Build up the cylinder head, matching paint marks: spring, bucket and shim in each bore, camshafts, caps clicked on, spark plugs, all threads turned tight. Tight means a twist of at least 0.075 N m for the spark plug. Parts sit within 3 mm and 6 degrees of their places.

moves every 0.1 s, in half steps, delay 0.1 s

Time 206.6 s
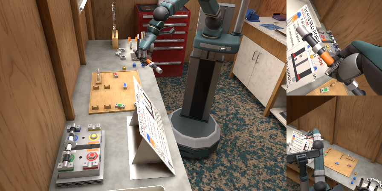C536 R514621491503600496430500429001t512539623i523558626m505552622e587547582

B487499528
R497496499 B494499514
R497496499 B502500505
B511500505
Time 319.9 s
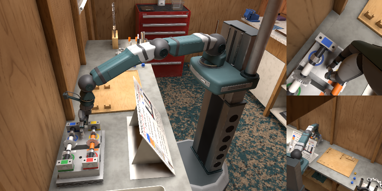C536 R432680431480575437508565575007t515530625i516559624m507546563e520599480

R511500491491602493500t504517495i501490497
R505498494498522500500t501505499i501496499
R494494501506436505500t499499500i500501500
R488494503507392511500t498496500i500503500
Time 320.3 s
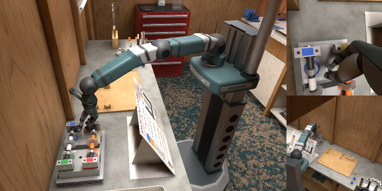C536 R432679431461575447539566564007t517530626i516559625m507546563e521599479

R488494501507384517500
R488496499508384521500
R486498499510386525500
R488498495512386527500
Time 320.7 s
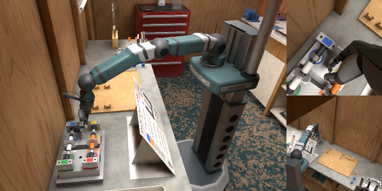C536 R432678431504577436469562573013t515526626i516563625m507546563e519598482

R493496491515388530500
R495496489519388532500m500500502
R497496490523390532500
R499496488525392530500t500500499
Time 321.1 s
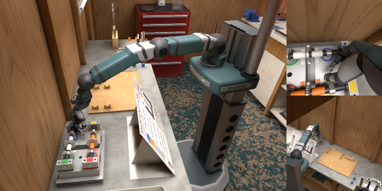C536 R431678430530588463413541527012t515526625i516562625m507545564e519598482

R501498486529392531500t500502499i500501500m500497504
R505498486533392531500m499499504
R507498489535392529500t500502500m500497505
R509500489538394526500m500498504
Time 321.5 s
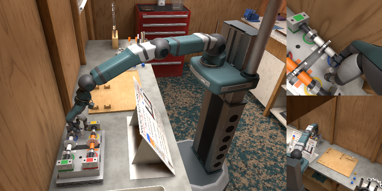C536 R431678429518598512415521452010t515528625i516564625m506543568e521597479

R509502489540392522500m500499504
R511504491543392518500
R512504495543394516500
R512504499543392514500i499501501m500501502
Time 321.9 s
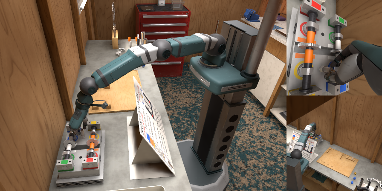C536 R432678429486591540460532414009t516529625i516564625m507542572e522598476

R512504501543390510500
R510504503541390508500
R510504505540392504500t500506500i501493500m500501501
R507506509538390501500
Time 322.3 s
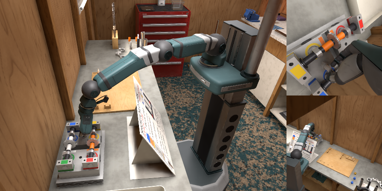C536 R433678429446575538527558423010t516529625i515565626m507543574e523598474

R505510511534396499500t500506499i501492499
R501508508520434498500
R500506504508476497500t499512496i502489496m500500498
Rt499519494i503484494m500500497
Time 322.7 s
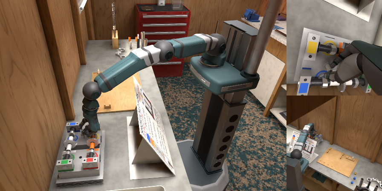C536 R433679429430570514562569463007t517530625i515560626m507544574e523599474

Rt499521493i503483493m500500497
R498504502498508500500i503484494m500500497
R496504500486546503500t498520493m500500497
R494504495472588501500m500500497
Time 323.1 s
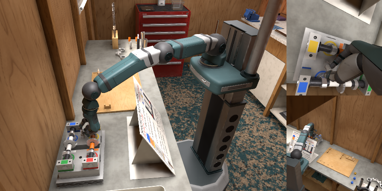C536 R433679429431571517560568459006t517530625i516558625m507544570e524599473

R490502495464608499500
R490502497460612496500m500500497
R488500499458612494500
R486500501457612492500t505519494m500500497
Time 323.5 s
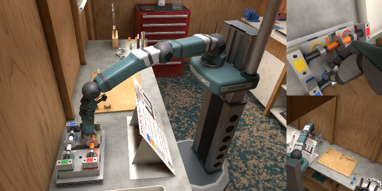C536 R433679429456579542510551415004t511532624i517558625m507544567e523600474

R486500503455612488500
R488498505455612486500t509519494m500500497
R487498507457610482500
R489500509458608480500
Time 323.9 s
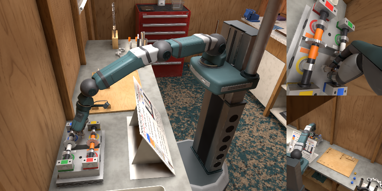C536 R432679429498594533443526422001t512535623i517558625m507544564e521599477

R489500511460608478500t508515495i502484494m500501499
R491502513462608474500
R495502514465608471500
R497504514469610469500
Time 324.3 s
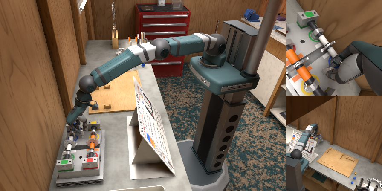C536 R431679430527596494406526479001t515535623i517558626m507545562e520598481

R499504512473608467500
R503504510475608468500
R505504511479612470500
R509502507483612470500
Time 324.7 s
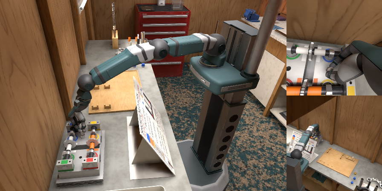C536 R431679430525584452425549545003t515533624i517558625m507545562e519599482

R512502505485612470500
R514502501488614475500t506519494i501486495
R516500495490614477500
R515500491492616481500
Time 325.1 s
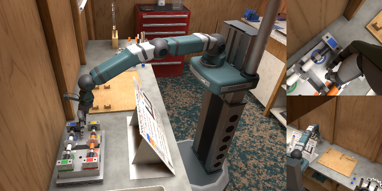C536 R431680431491575435490564576007t515529625i516557625m507545562e520598481

R515500489491616487500
R513500487493600493500t505517495i502490496
R503496492498522500500t501506499i500496499
R492492499503436506500t498499500i500501500
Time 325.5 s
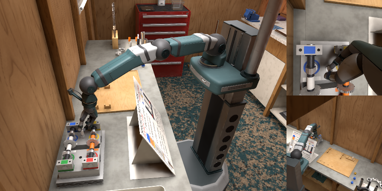C536 R433679431455575451547566558007t518529625i516558625m507545562e521598478

R486492503507392513500t497496500i500503500
R486494501509384517500t498494500i500503500
R486498499508384521500t499496500
R486498497510386523500
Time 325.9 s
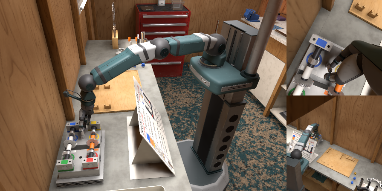C536 R432678431493576435488564576013t516525625i515563626m507545562e520598481

R490498495514388527500i500499499
R493498491515388530500
R495496489519388530500
R497496490523390532500
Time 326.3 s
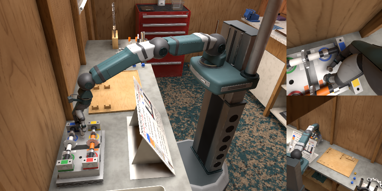C536 R431678430527584453423548543014t515524625i515562625m507545562e519599482

R499498488525392532500t500501500i500501500m500500501
R503498486529392531500t500503499i500502500m500499505
R505498486533392529500t500504499m500499504
R505498488535392529500m499499507
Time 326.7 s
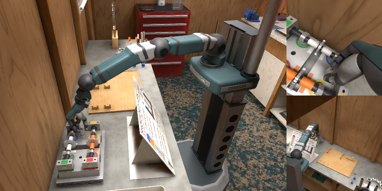C536 R431678429525597501408524468012t516527625i516564625m507544566e520598480

R507498489538392526500
R511500489540392522500m500500503
R513504491542392520500t500501500m500500502
R512504495543392516500m500500502
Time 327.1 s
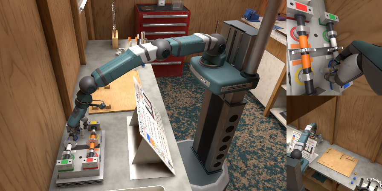C536 R432678429496594534445526421010t516528624i516564625m506543570e522598477

R512504499543394514500m500500502
R510504501543392510500m500500502
R510504503542392506500m500500502
R510504505540390504500t499505500i500497500
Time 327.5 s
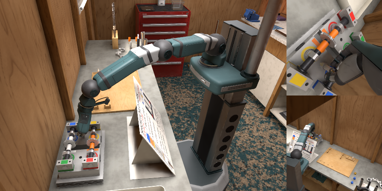C536 R432678429455579542511551415010t516529624i516564625m506543573e523599474

R509508509538390501500
R505510511534396499500i500497500
R501508506520434498500t500499500i500496501
R500506502508476499500t500505498i500498499
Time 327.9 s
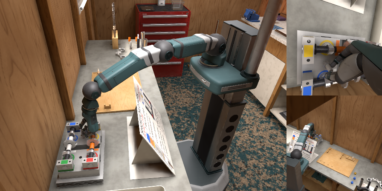C536 R433679429431570516560569460007t516530625i516562625m506543574e523599474

R500504502t500513496i501492497m500500498
Rt500520494i502488495m500500497
Rt500521494i502487496m500500497
R498502500498508500500t500519494i502487495m500500497
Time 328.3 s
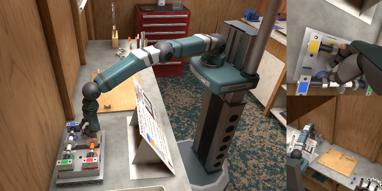C536 R433679429430570514563569464006t516531624i516560625m506543572e523599474

R498502498486546501500m500500497
R495502493474586502500m500500497
R493500493464606501500m500500497
R490500495460612498500
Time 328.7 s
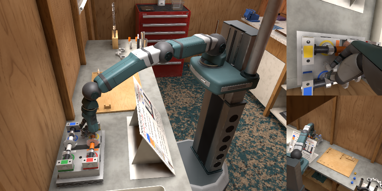C536 R433679429439573532541563434005t514531624i516559624m507543568e523599474

R488498495458612494500t503518494m500500497
R488498497459608492500
R488498501457608490500t506517495m500500497
R488498503457608486500
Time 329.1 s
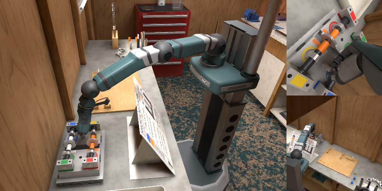C536 R432679429476587543477538410002t512534623i516558624m507544565e522599476

R488498505457606482500
R487500507460606480500m500501499
R489500509460606478500
R491502511462606476500
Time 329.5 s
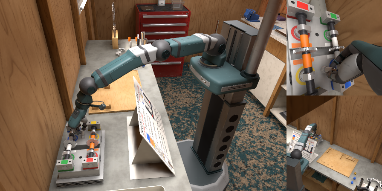C536 R431679429515597518420522445001t514536623i516558624m507544563e520599479

R493502511466606473500
R495502512469606471500
R497504512473606469500t504511497i502490497
R501504512475608470500t504513496i502489497
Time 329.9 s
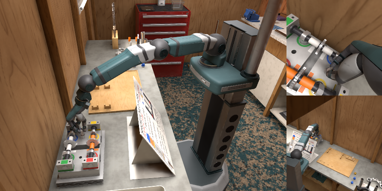C536 R431679430531591474407535510001t514535624i516558624m507545563e519599481

R505504512479610470500t504509497i501494498
R507504509481610470500t504508498i500497499
R509504507485610470500
R512502503488612473500t504512496i500496499
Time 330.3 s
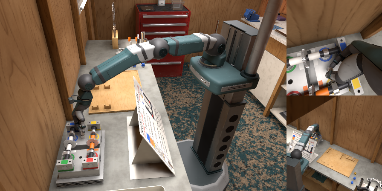C536 R431679431514579440449557564004t515532625i516558624m507545563e519599482

R514502499490612477500t504514496i500495499
R514502495490612481500t504513496i500496499
R515502493491614485500t504515495i501494498
R513502491493606489500t503512497i501495499
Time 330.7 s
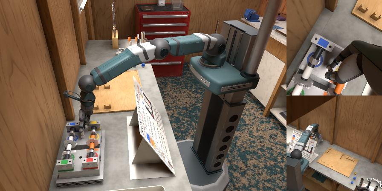C536 R432679431473575439519566572005t515531625i516559624m507545563e521598479

R509504493495568493500t501504499i500498499
R502504496498526498500t499499500i499501500
Rt499498500i499503500
hold
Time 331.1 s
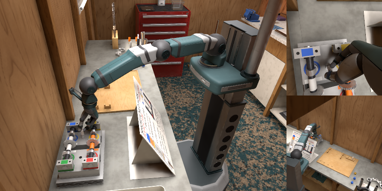C536 R433680431454575453549566556008t515529625i516559624m507545563e521600478

hold
R498498498500492502500i500501500
R496494502502454504500
R491490505505416509500
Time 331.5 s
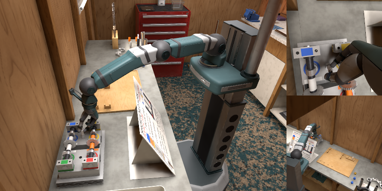C536 R433680430456575450545566560010t515528625i516562624m507545563e521599478

R487494507507396511500
R486496505509394515500i501499500
R488498499508394519500
R490498497510392523500
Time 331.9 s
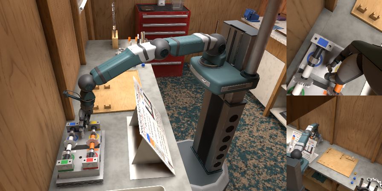C536 R431678431494576435486564576010t515528625i516562624m507545563e520598481

R490502495512392525500i500499500
R491506493514402525500t500507500i499504501m499499511
R496508496509438517500
R500502498503476508500t500507500m500500509
